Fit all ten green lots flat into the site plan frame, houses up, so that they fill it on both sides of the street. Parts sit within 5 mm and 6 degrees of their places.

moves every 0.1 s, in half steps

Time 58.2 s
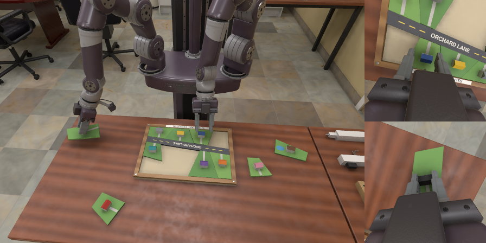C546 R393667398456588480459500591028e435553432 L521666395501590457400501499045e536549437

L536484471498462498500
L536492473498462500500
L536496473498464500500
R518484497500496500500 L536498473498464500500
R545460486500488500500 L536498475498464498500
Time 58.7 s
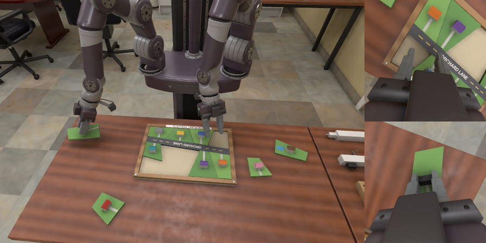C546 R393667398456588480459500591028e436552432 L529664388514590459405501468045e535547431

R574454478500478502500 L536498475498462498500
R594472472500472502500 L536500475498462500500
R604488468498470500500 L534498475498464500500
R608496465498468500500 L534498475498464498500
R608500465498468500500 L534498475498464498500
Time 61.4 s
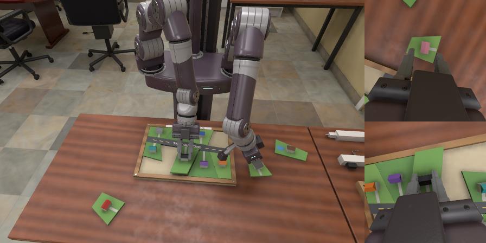C546 R499670364495585448400500510028e488558421 L565666360548587508515501401045e544563399

R496498502 L498498502
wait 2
R500498502
hold
R500500502 L504506502
R500502502 L512520503
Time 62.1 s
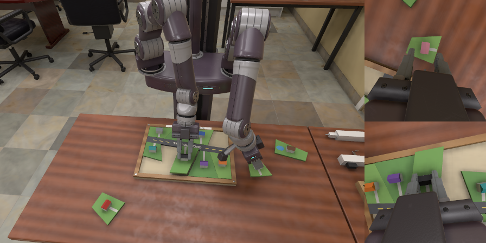C546 R499670365495585448401500510028e488558421 L565667360548587508515501401045e544563398

R500504502 L518530505
R500506502 L520534504
R500508502 L518532505
R500508502 L514524505
R498504504 L508514503500500500460
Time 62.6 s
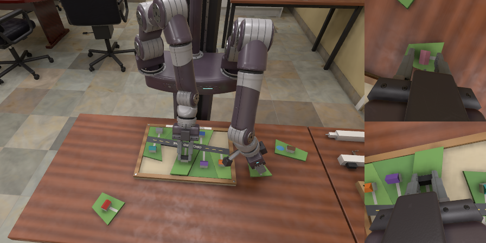C546 R499672364495585448400500510028e489560420 L570676361548587508515501401045e546568395

R500500506 L504508502500500500460
R500500504502500500500 L500502502500500500460
R500504502506500500500 L500498502498500500480
R500506502506500498500
R498504502504500498500 L500494502500500500500
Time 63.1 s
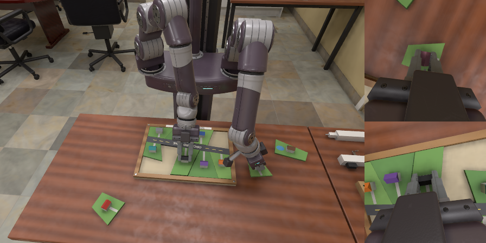C546 R499673365495587450400500510028e489560419 L571677361548587508515500401020e547569394

R500502502504500500500 L498484502
L498470502
R502500502 L500460502
L500454502
L498462502
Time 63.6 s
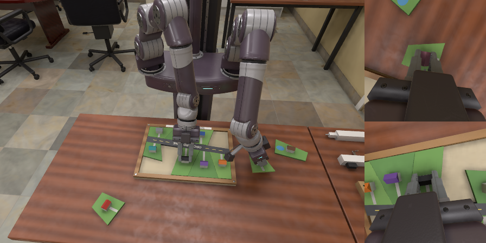C546 R499674365495588452400500510028e489560418 L571668361548587508515500401020e547563398

L498482502
hold
hold
R498500502500500498517
hold
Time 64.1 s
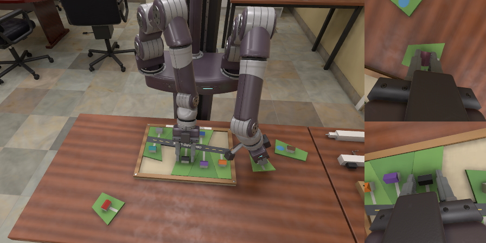C546 R499674365496588452400501510044e489560418 L571667361548587508515501401020e547562399

R500498500500500500500
hold
R500496502
R498494502
R496480500500498500500 L494488502500508500500
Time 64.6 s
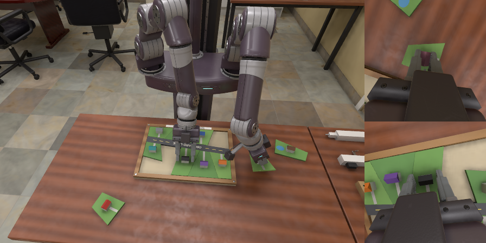C546 R499673365496588452400500510045e489560418 L571667361548587508515501401020e547562399

R494460498 L482474503500522500500
R481448491496490500500 L472468504500532500500
R460450475490478499500 L468476505500536500500
R445460466484472499507e434498533 L468488503500536500500e491490511
R443472462480472500500e462506521 L468494503500538500500e486486521
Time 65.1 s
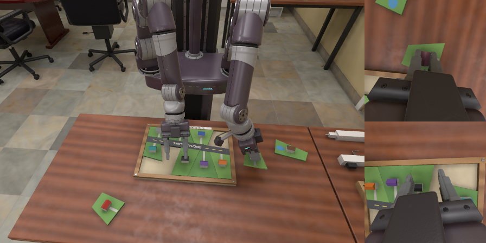C546 R490661358505583444400501493052e478554424 L563662361548587493483501401020e544556405

R451482468480474498500 L472496504498534500500
R460488473484478497500 L476496502500528502500
R462490479486482499500 L478498504500524502500
R462488477486480499500 L478498504500526500500
R456486471484474495500e453526512 L474498504500532500500e494496504
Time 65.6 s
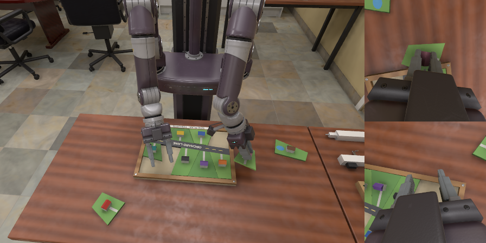C546 R478658350519574435404500472052e467556424 L556661362544588480456501410020e541553410

R449486466484470495500 L468498503500536500500
R441488469488466495500 L466498505498536500500
R439492465492464497500 L466498505498536500500
R439500465498466500500 L468500503500536500500
R437502467504466504500 L468500505500538502500
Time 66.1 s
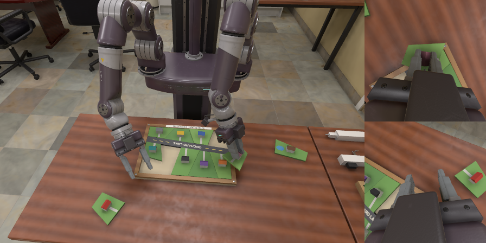C546 R462657340541568440417500444052e450561417 L547662362534587465428501431020e539551413

R437506471509466507500 L468498507500538502500
R442510475511468511500 L468498507500536500500
R444512476513470515500 L468498505500536500500
R444512476513472517500 L468498505500536500500
R444512476514474519500 L468498505500536500500
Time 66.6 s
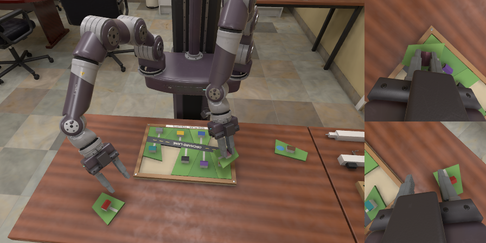C546 R445660333547580462437500422052e438570407 L538662363520588456408501460020e538549417

R446512476512474519500e488524481 L466498507500538502500e506502520
R444514476512472519500 L466498507500538502500e508504521
R444518476509472517500 L467498509500538500500
R450520476505476514500 L468498507500536500500
R465516483503482508500 L466498507500536500500
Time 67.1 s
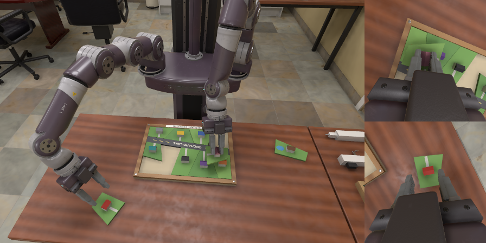C546 R431664327542589480456500410052e432588398 L529661364505588452400500491020e539550422

R485508493500492504500 L467498509500538502500
R498500498 L467498509500538502500
L469496511500538500500
L469496509500536500500
R502498502 L469498509500536502500
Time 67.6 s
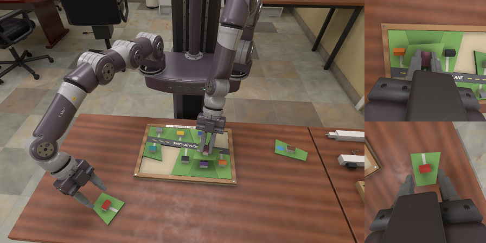C546 R429666326541589482460500408052e431593397 L518662366486588454405500530020e541552426

L467498509500538502500
L467496511500538500500
L467496511500538500500
Re500500500 L467496511500538502500e507524513
L467496511500536502500e502514500
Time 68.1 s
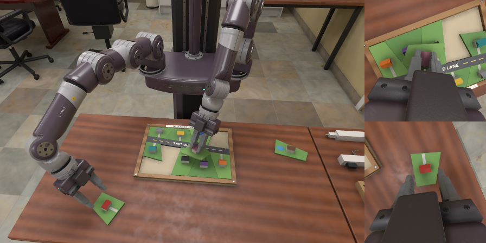C546 R429666326541589481460499409052e431593397 L510662369472588462419500559020e544558432

Re500502500 L467496509500536502500e498510494
L467498511500538500500e495510488
L469498511500538500500e493506485
L469498511500538502500e491506483
L469498513500536502500e491508483
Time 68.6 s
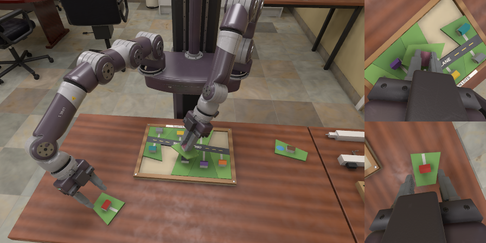C546 R429666326541589481460499409052e431592397 L500662371460588476448500585020e543560429

L469498513498536500500e491508485
L469496513498538500500
L471498512500538502500
L471498510500536502500
L471500512500536500500
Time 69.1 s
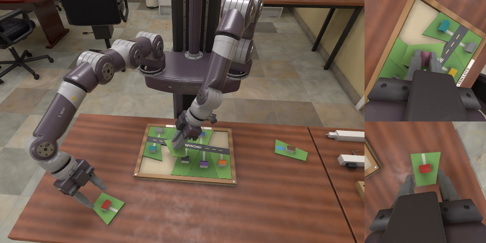C546 R429666326541589481460499409052e431592397 L491662374454588491481500598020e540563425

L471508512500536500500
L473520512500536500500
L477534512500532500500
L483540509500524502500
L492532505498512502500
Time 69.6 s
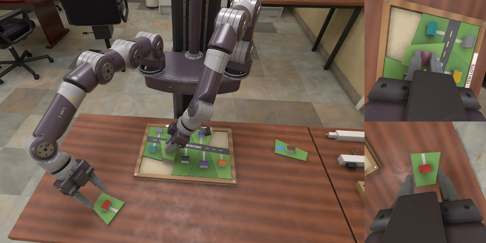C546 R429666326541589481460499409052e431592397 L485669376453588505509499600020e535570418

L498520504
hold
L502500502
hold
hold
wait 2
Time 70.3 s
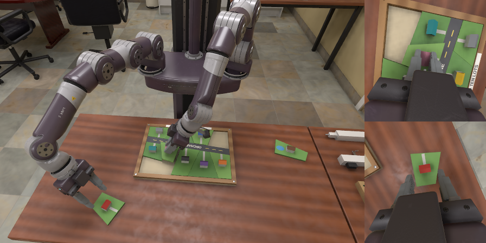C546 R429666326541589481460499409052e431592397 L484672377453588505510500599020e534572417

R504496504
L504498500
hold
L502498502
hold
R504500502
R510512499 L502500500
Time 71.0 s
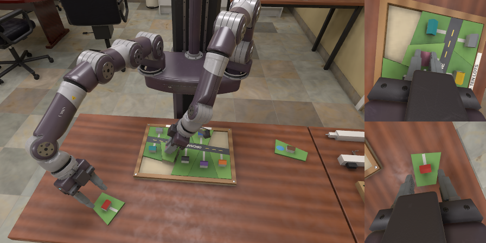C546 R429666326541589481460499409052e432592397 L484672376453588505510500599020e534572417

R518528495 L504504498
R520536494 L504508498
R520534494 L504510500
R516528495 L502508502
R512520497500500500460 L502506502
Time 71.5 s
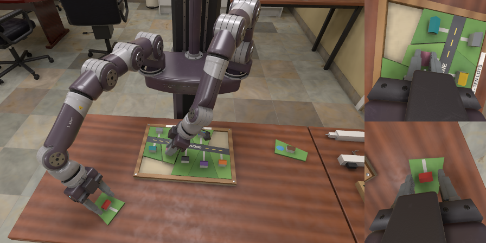C546 R433674324541589482460500408052e433598395 L485674376453588505510500599020e534574416

R508512501500500500460 L502506504
R506504502500500500460 L502504506
R504500502500500500490
R502500502500500500490 L502500502
R502498502500500500490
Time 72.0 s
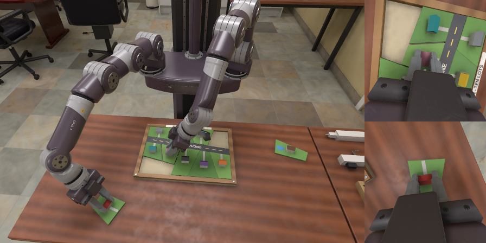C546 R434676324541589482460500408028e434600394 L485675376453588505510500599020e534575416

R502494502
R502480502
R502464502
R502456502
R500456502
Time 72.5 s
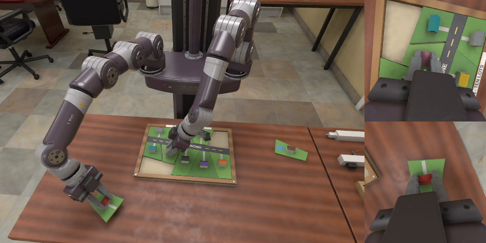C546 R435669323541589482460500408028e434595395 L485675376453588505510500599020e534575416

R500468502
hold
hold
hold
R525472516500508502500 L502500502500500500517
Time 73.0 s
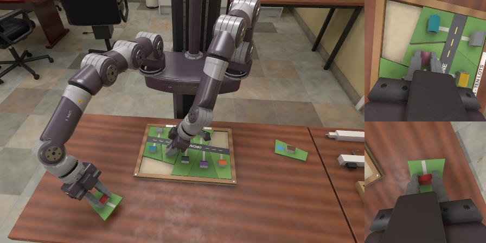C546 R435666324541589482459500409028e434594395 L485675376453588505510500599020e534575416

R553450534500518502500
R572458548500524502500 L502496504
R583480556502526502500 L502486504
R585494557504528500500 L504468502500498500500
R587498559504528500500 L514450501500494500500
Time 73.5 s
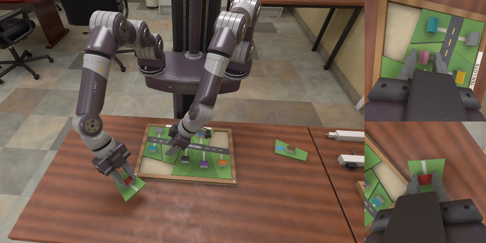C546 R456660337534590473438500422028e447566405 L486671376453588504509500600037e535572417

R587498559502528502500 L546446502500486500500
R585496559502528502500 L579454504500476500515
R585498559502530500500 L597472506500470500500
R585498557502530500500e530482520 L605490506500468500500e548468524
R583498558504528500500e529486516 L607500506502468498500e541466511
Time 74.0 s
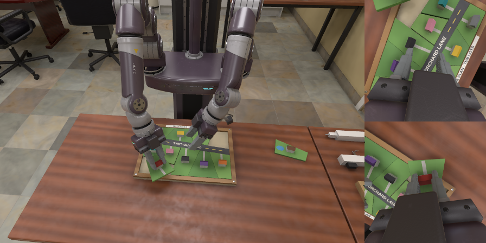C546 R479660352525591466418501442028e462554414 L508663378453588492484500599052e546562426

R585500559502528502500e561478533 L609502503502468498500e541466507
R585498559502530502500 L609502505500466498500
R581498556502528500500e532490520 L605502508500468498500e538474503
R562498543502520500500 L581500506500476498500
R542498529500514500500 L554502504502482498500
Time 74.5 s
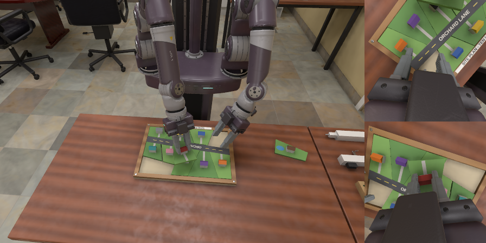C546 R499660366515591462407500464028e477548422 L533663379456588481459500591052e557555429

R532500522500512498500 L542502503502486498500
R530498522500510498500 L541500505500488498500
R532496524502510500500 L543498505500488498500
R549498536502518500500e514496505 L565498505500480498500e527482488
R570500549502526500500e549504532 L591500505500472498500
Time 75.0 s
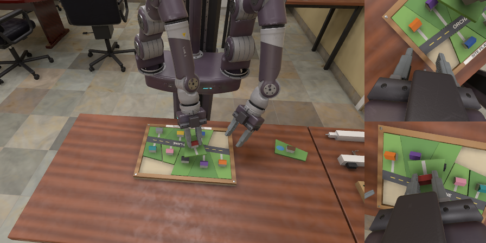C546 R508660372512591461403502475028e485547426 L545663380460588475447500585052e562553429

R583498558502528502500e557504540 L607502508500468498500
R583498562502530500500e559508535 L609498509500466500500
R581506560502530498500e561514529 L609498509502466500500
R577514554502528498500e560522523 L607500508502468498500
R560526543502522498500e555528514 L607500508502466498500
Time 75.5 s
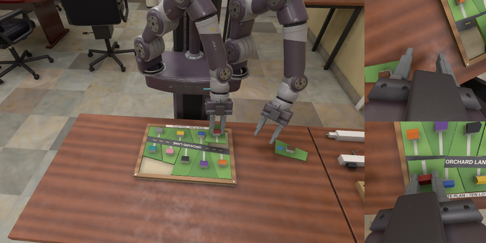C546 R533662389499592461400501504028e502550435 L577663382469588464422499563052e574553432

R538540527502514498500e546532502 L607500508500466498500
R519538515e531530491 L607500510500466498500
R506528506500502498500e519520492 L607502508502468498500
R500514502e509512493 L587510507502474498500
Re504506498 L565520507500480498500
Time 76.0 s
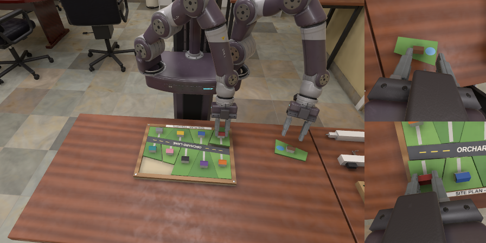C546 R537670391498592462400502509028e510557434 L604665385480588458408498539052e586555433

L534516503500488498500
L512504501
hold
hold
hold
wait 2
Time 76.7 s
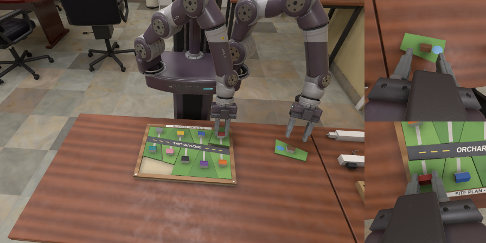C546 R537670391498592462400502509028e509557434 L607666385483589457407499536052e588557433

R494500500 L496498500
hold
hold
hold
R500502502 L494516494500498498500
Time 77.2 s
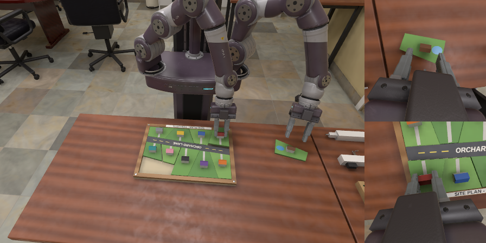C546 R536670391498592462400502509028e509557434 L606666385483589457407499536052e588557433

R500504502 L491534487
R500506500 L491540483
R498508500 L491536483
R498508502 L491528487
R498506502 L493520493500500500460
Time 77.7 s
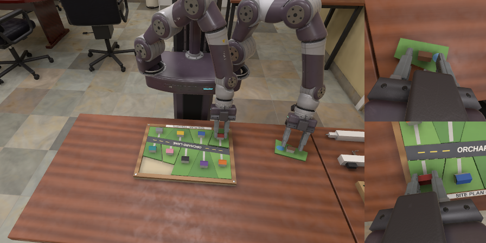C546 R536672391498592462400502509028e510558433 L604676380484589457406500535052e590564428

R498502500 L496510496500500500460
R498500498 L498502498500500500462
R496502500494500500500 L498500500
R498504502490500501500
R500502502490500501500 L498498500
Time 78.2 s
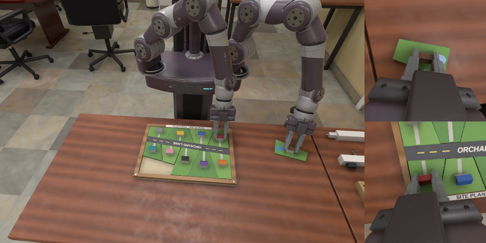C546 R536673391498591458400502509028e512559434 L604678379483589457406499535028e590566427

R500502502492500501500 L498492500
R500502502496500500500 L498478502
L498464502
L498456502
R498500502 L498456500
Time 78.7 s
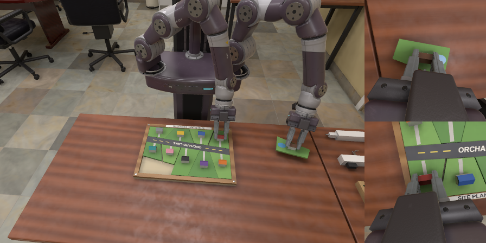C546 R537674391497589455400502509028e513560435 L604671380483589457406499535028e588561429

L498472500
L498490502500500500500
hold
hold
R498500500500500500517
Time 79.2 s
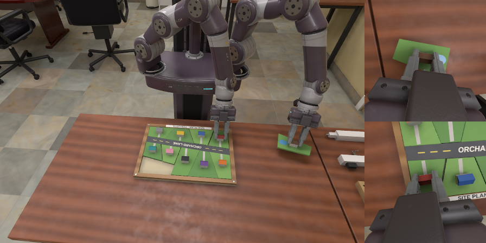C546 R537674391497589455400501509028e513560435 L604668380484589457406499535028e587558430

hold
hold
hold
L494492498
R500496502 L469474490498498500500
R498488502 L442456483
